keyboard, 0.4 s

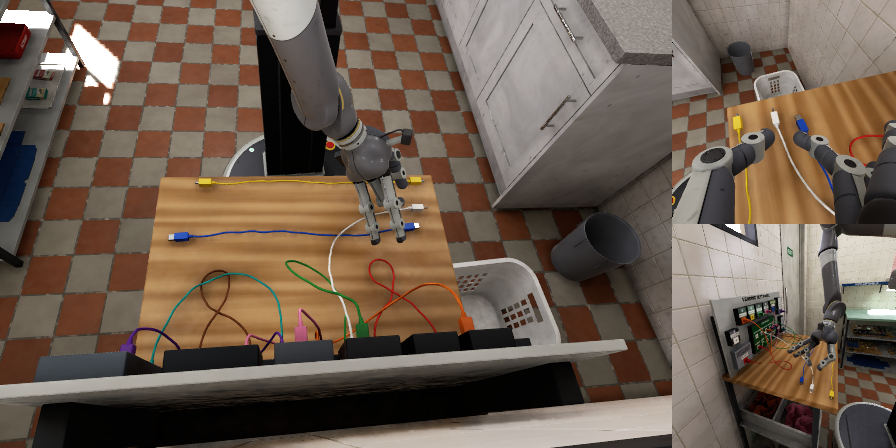R 212 680 455, 67 73 -14, -22 1 -98, 24, tips 0 -24 175, 30 125 157, 0 23 178, -30 122 159. Camera 1565, 10 88 47, 99 -11 0

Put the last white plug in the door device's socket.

> d6 f13 w11 q2 x1
